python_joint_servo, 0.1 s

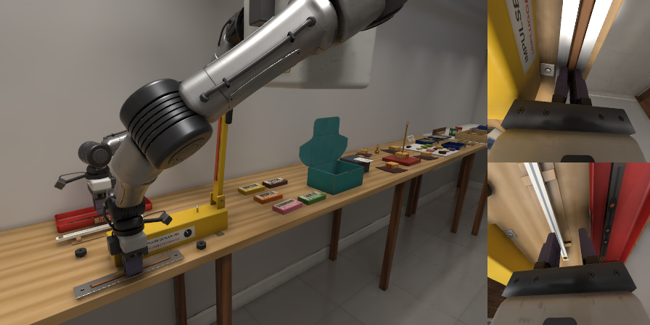R joints 28 36 -46 77 45 -78 13, 499 -313 75, 0 0 -100, 24 -97 0, 34. L joints 59 0 -120 65 69 -52 -85, 424 -38 20, 0 0 -100, -24 97 0, 9. Torso joints 547. Base. Camera 414 623 461, -38 -88 -27, -92 39 1
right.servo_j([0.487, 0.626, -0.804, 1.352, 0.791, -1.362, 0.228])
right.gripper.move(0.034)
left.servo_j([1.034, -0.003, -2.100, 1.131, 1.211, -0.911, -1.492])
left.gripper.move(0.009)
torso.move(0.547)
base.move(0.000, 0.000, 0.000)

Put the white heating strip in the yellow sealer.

right.servo_j([0.496, 0.577, -0.820, 1.338, 0.760, -1.369, 0.259])
left.servo_j([1.034, -0.003, -2.100, 1.132, 1.211, -0.911, -1.491])
left.gripper.move(0.000)
